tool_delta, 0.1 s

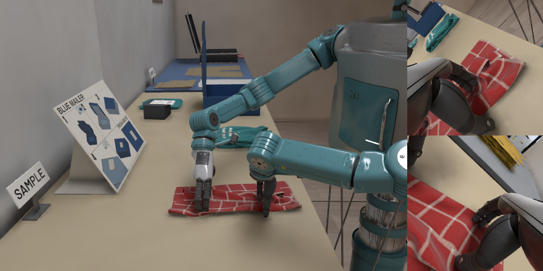R -4 488 832, 0 100 0, -15 0 -99, 65, tips 15 7 124, 21 88 125, 4 86 125. L 153 488 807, 0 100 0, -8 0 -100, 63, tips 15 -10 124, 21 -90 125, 4 -87 125. Base. Camera 503, -1 34 94, 100 2 0

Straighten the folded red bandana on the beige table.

R500496503501500500509t500496500i499507500m500507500 L500496502500500500507t500505500i501500500m500492500
